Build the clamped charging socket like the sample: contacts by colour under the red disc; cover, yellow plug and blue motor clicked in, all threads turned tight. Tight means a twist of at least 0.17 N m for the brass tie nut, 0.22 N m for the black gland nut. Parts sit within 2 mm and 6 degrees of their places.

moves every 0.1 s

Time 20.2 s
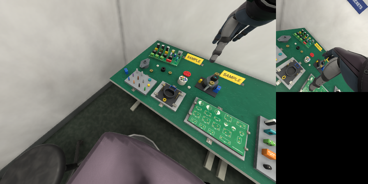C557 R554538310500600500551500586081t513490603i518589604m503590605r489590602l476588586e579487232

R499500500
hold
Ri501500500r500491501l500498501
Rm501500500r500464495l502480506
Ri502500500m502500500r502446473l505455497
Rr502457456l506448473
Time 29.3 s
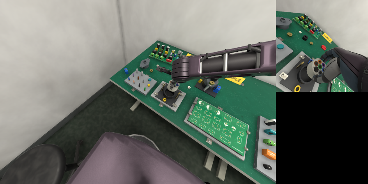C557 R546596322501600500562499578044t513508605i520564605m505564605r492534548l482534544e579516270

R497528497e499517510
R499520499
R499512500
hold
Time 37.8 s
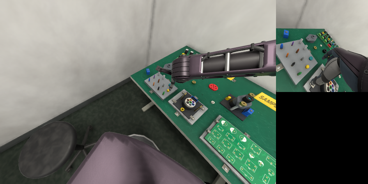C557 R545593322500600500559500581040t513503605i513575605m505537562r492534555l482533550e580516270

R486509500500487500500t500512500i500487500
R485512500500485500500t500514500i500487500
R485515499500484500500t500514500i500488500
R488516499500484500500t500510500i500489500e509520503
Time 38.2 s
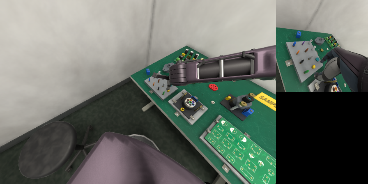C557 R539598322500600500542500591019t513517605i513560605m505537562r492534555l482533550e580519271

R491516500500485500500t500508500i500496500e512522501
R495513500501489501500t500503500i500496500
R497510500501492500500t500502500i500499500
R498508500500495500500t501514495i502484495m500500499l500500499
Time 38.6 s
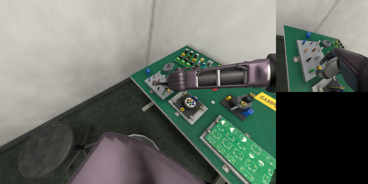C557 R537603322500600500526500597009t513524605i513554605m505537562r492534555l482533550e583526272

R498509500500497500500t500505499i500495499m499500500l501500500
R499507500t502519493i503482493m500500498r499500499l500500499
R499503499500499500500t499494502i499508502m500500501r500500501l500500501
hold
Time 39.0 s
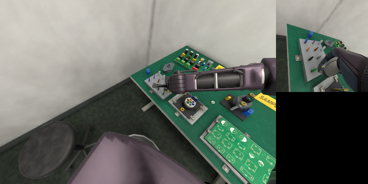C557 R537606322500600500523500597000t514534602i514544603m505537561r492534555l482533549e584528272

hold
R500507500i499504501
R500515500
R500517500
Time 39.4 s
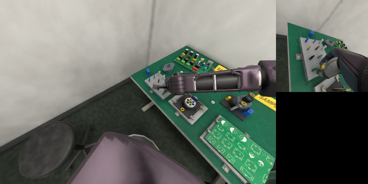C557 R537609322500600500523500597006t512526604i513553605m505537563r492534556l482533550e584531273

R500513500
hold
hold
hold
R499500500t500505500i500496500
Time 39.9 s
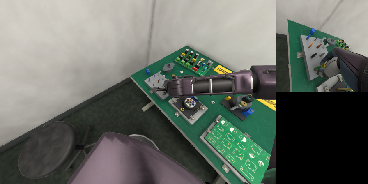C557 R537612322500600500523500597007t512526604i513553605m505537563r492534556l482533550e584534273

hold
hold
Rt500504500i500496500
Rt500504500i500496500
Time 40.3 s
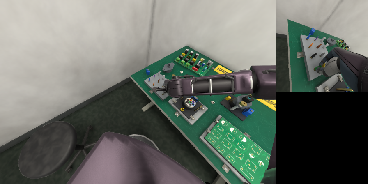C557 R537613322500600500523500597000t513531604i513549605m505537563r492534556l482533550e584534273

Rt500504500i500496500
Rt500502499i500498499l500500499
Rt501504498i501496498m500500498r499500498l500500498
R499498499t501505498i501495498m500500497
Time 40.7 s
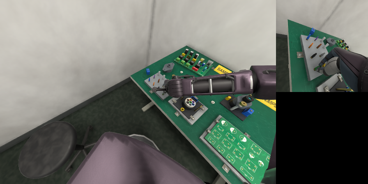C557 R537612322500600500523500597000t513532604i513547605m505537562r492534555l482533550e584534273

R499493499t501506499i501495499r500500497l501500498e499492499
R499492500m500500497l501500498
R499495500
Rm500500498r500501498l500501499
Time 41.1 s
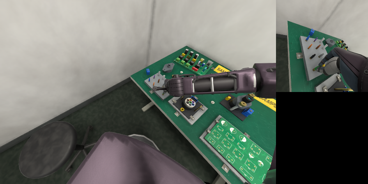C557 R537611322500600500523500597000t513532605i514547606m505537559r492534553l483533547e584532273

hold
hold
R499489500
R499477500
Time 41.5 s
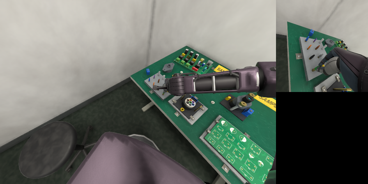C557 R537608322500600500523500597000t513533605i514547606m505537558r492535551l482534547e584531272

R500463499e501471488
R504455497500498500500e504465480
R516457490500494500500e516469467
R531465483500489500500e528477454
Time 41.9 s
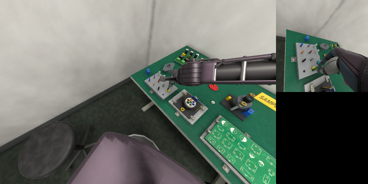C557 R542591320500600500517500598000t513533605i514547606m505537558r492535551l482534547e587518264

R543480476500487500500
R547493474500487500500
R548503473499487500500
R545508475499488500500e531523446
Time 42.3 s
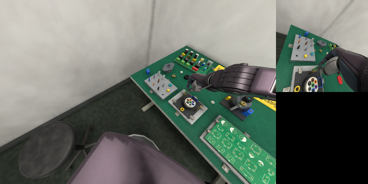C557 R561589309499600500499500600000t513533605i514547606m505537558r492535551l482534547e601518242

R533515482500490499500e525531460
R521522488500492499500e517530476
R509521495499495499500e508520492
R502517498499497500500e504511498
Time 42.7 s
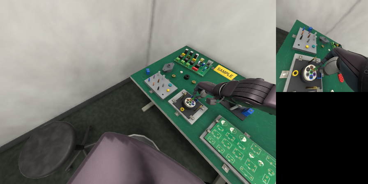C557 R569597305500600500489500599000t513533605i514547606m505537558r492535551l482534547e609529231

R499509500500499500500
hold
hold
R499499500
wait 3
R500499501
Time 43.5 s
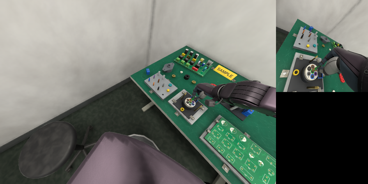C557 R569598305500600500489500599000t513533605i514547606m505537558r492535551l482534547e609530231

hold
hold
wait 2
R500500499
R500502499
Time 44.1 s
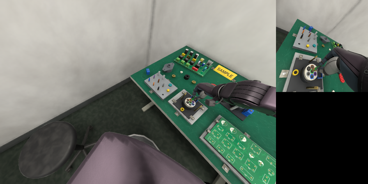C557 R569598305500600500489500599000t513533605i514547606m505537558r492535551l482534547e609530231

R500503500
R499504500
R499504500
R499504500
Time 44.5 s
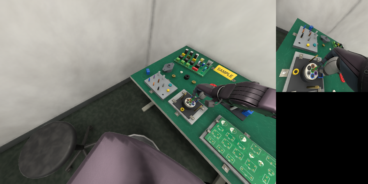C557 R570600305500600500489500599000t513533605i514547606m505537558r492535551l482534547e609531231

R499504500
R499504500
R499504499
R499504499
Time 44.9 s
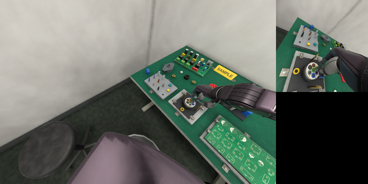C557 R570602305500600500489500599000t513533605i514547606m505537558r492535551l482534547e609532231

R499505499
R499505499
R499505499
R499504500
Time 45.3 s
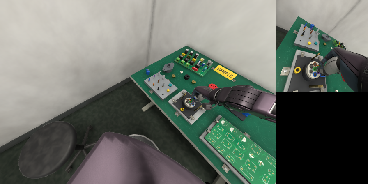C557 R570604305500600500489500599000t513532605i514547606m505537558r492535551l482534547e610534231

R499505500
R499505500
R499505500
R499504500
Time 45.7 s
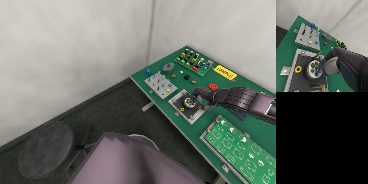C557 R570606305500600500489500599000t513532605i514547606m505537558r492535551l482534547e610535232

R499505500
R499505500
R499505500
R499503500
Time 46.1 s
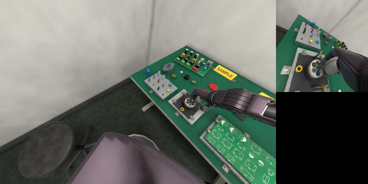C557 R570608305500600500489500599000t513532605i514547606m505537558r492535551l482534547e610537232

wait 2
R499500500
hold
Rt501503499i500497499
Rt500499500i500499500
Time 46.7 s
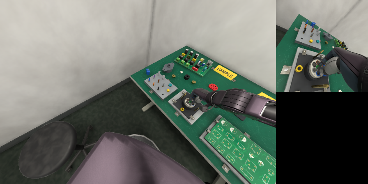C557 R570608305500600500489500599000t513532605i514548606m505537558r492535551l482534547e610537232

Rt500498500i500502500
Rt500496500i500504500
Rt500493500i499507500m500500501r500500501l500500501
Rt500495500i499505500m500500502r500500502
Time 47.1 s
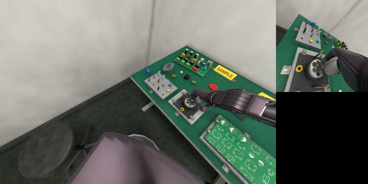C557 R570608305500600500489500599003t513528605i513551606m505537558r492535551l482534547e610537232

Ri499502500m500499503l500500501
Rm500499503r500500502l500500501
Rm500500502l500500501
Rl500500501
R498495500m500501501r500499501
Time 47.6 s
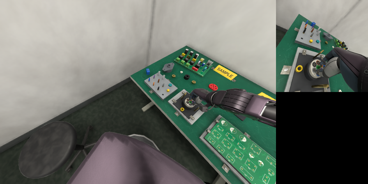C557 R570608305500600500489500599007t513525605i513553606m505536562r492535554l482534549e610537232

R498486500
R493477505500501500500l500499501
R484471512500502500500r500500501e492479514
R472475520500503499500e487480529
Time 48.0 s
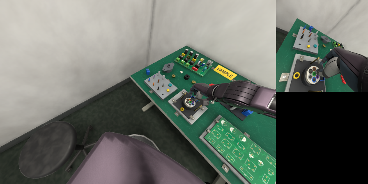C557 R566599308500600500491500600007t513525605i513553606m505537562r492534555l482533550e609532235

R463485527500504499500e482487542
R458496531500504500500e478496549
R457499533500504500500e474500551
R456500533500504500500e471502549
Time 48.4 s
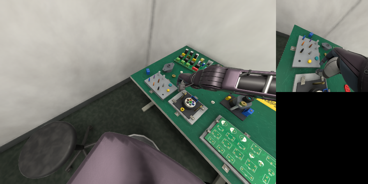C557 R549597320500600499496501600007t513525605i513553606m505537562r492534556l482533550e600529253

R455500533501504500500e467501546
R456500533501504500500e464502543
R456500533501504500500e462503539
R460507529500504500500e463509535
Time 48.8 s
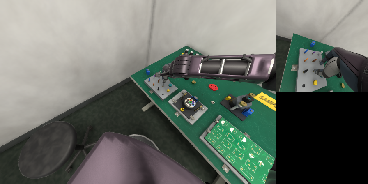C557 R532597334500600500502500600007t513525605i513553606m505537562r492534556l482533550e585529271

R466520524500504500500e467517530
R477528517501503500500e476522522
R489530508e487523513
R497525502e496520506
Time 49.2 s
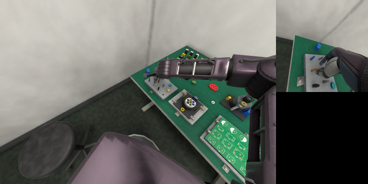C557 R524608340500600500506500600007t513525605i513553606m505537562r492534556l482533550e575537280

R499520499e499515503
R499512499
hold
hold
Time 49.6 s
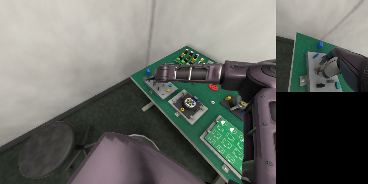C557 R524613340500600500506500600007t513525605i513553606m505537562r492534556l482533550e575541282

hold
R500500500
hold
R500500499
R501500499
hold
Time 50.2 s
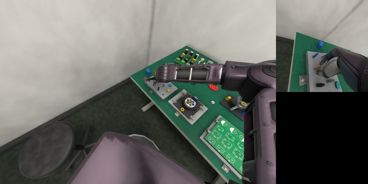C557 R524613340500600500506500600007t513525605i513553606m505537562r492534556l482533550e575542281

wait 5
R499500499
hold
hold
hold
R499499500
hold
hold
hold
Rt500507500i501493500
hold
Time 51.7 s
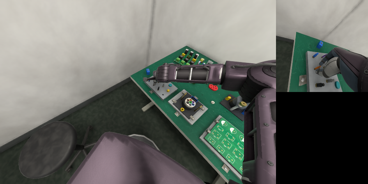C557 R524613340500600500506500600003t513528605i513550606m505537562r492534556l482533550e575542281

Rt500507499i501493499
Rt500507499i501493499
R499497499t500503499i500497499
R499493499t501504498i501495498m500500498r500500498l501500499
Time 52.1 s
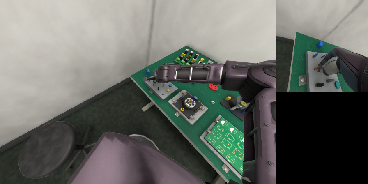C557 R524612340500600500506500600000t512532605i514546606m505537562r492534555l482533550e575541281

R499492500t501505498i501494498m500500497l501500498
R499495500r500500497
Rt500505499m500500498
hold
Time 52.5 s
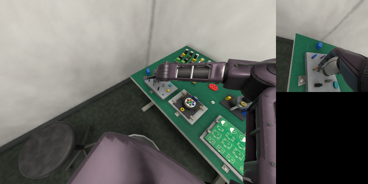C557 R524611340500600500506500600000t513532605i514545606m505537559r492534553l482533548e575540281

hold
R499489499
R499478499
R500465499e501474494
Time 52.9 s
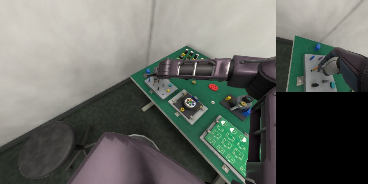C557 R524605340500600500506500600000t512532605i514545606m505537559r492534552l482533548e576537280

R503457497
R514456490500498500500
R526464481499497500500
R538479474499496500500
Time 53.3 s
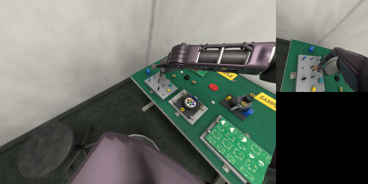C557 R532589335500600500503500600000t512532605i514545606m505537559r492534552l482533548e582526273

R543492470500496500500e538493461
R545499469500496500500e538497457
R545500469500495500500e535500454
R546500469499495500500
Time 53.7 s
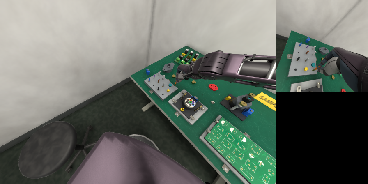C557 R550588322500600501496499600000t512532605i514545606m505537559r492534552l482533548e597525256

R545500469499496500500
R544503470499496500500
R539509473500496499500
R528517480500497499500e512511470
